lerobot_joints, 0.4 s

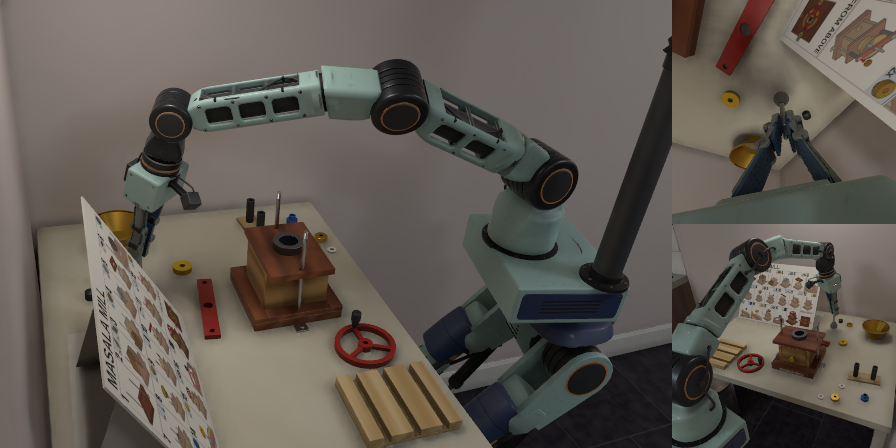R joints -15 59 -28 50 18 62 -155, 758 1 107, 23 -13 -97, 49 87 0, 9. Torso joints 303. Camera 648 1057 783, -19 -85 -50, -98 16 11
{"j1.pos": -14.8, "j2.pos": 59.3, "j3.pos": -28.3, "j4.pos": 49.9, "j5.pos": 18.3, "j6.pos": 61.6, "j7.pos": -155.2, "grip.pos": 7, "t1.pos": 302.8}

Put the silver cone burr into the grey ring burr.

{"j1.pos": -21.5, "j2.pos": 41.4, "j3.pos": -30.1, "j4.pos": 72.0, "j5.pos": 13.9, "j6.pos": 57.8, "j7.pos": -155.8, "grip.pos": 0, "t1.pos": 302.9}
